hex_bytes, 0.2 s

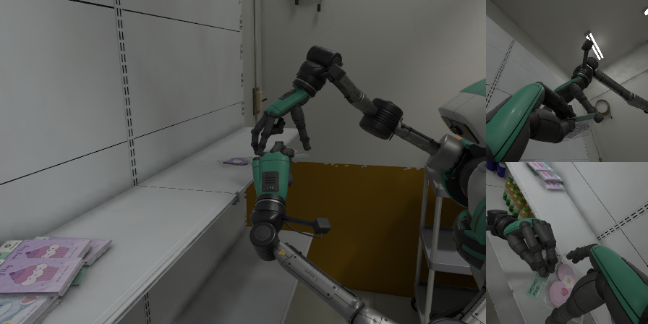R 87 197 896, 0 100 -1, -97 0 -26, 96, tips 15 -12 123, 23 106 124, 6 106 125, -10 41 66, -21 39 60. L 93 209 853, 29 -5 95, 12 99 2, 0, tips 15 -41 124, 23 -51 125, 6 -53 125, -10 -43 56, -22 -42 51. Camera 1426, -1 25 97, 100 3 0

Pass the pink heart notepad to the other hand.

8057F683A8008008000008008008008008008008008008008008008008008008007FD7F87FD800800800FFF800800800800800800800800800800800800800800800
